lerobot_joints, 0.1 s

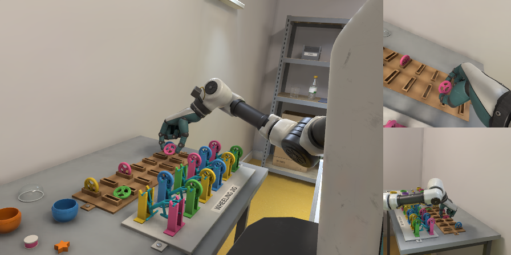R joints 37 51 66 -107 74 163, 559 -425 57, -4 32 -95, 100 7 -2, 23, tips 16 21 124, 15 73 125, 6 44 67, -10 41 60, -22 41 54. Torso joints 234. Base. Camera 87 286 359, 48 -84 -26, -85 -51 10
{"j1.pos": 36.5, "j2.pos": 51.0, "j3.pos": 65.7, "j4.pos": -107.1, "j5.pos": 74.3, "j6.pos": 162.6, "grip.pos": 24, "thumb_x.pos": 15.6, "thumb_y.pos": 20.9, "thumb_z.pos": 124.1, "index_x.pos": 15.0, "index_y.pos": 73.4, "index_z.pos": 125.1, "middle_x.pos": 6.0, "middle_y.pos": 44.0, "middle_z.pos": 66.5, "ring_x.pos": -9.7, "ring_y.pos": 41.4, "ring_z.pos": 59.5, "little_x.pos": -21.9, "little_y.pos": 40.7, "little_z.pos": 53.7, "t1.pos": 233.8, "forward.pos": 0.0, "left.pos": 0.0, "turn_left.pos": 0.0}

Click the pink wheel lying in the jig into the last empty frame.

{"j1.pos": 36.8, "j2.pos": 50.6, "j3.pos": 69.7, "j4.pos": -113.9, "j5.pos": 73.8, "j6.pos": 164.1, "grip.pos": 8, "thumb_x.pos": 16.0, "thumb_y.pos": 26.6, "thumb_z.pos": 123.3, "index_x.pos": 15.5, "index_y.pos": 68.5, "index_z.pos": 124.4, "middle_x.pos": 6.1, "middle_y.pos": 44.3, "middle_z.pos": 66.0, "ring_x.pos": -9.8, "ring_y.pos": 41.7, "ring_z.pos": 59.1, "little_x.pos": -21.6, "little_y.pos": 41.0, "little_z.pos": 53.3, "t1.pos": 233.8, "forward.pos": -0.1, "left.pos": 0.1, "turn_left.pos": 0.0}
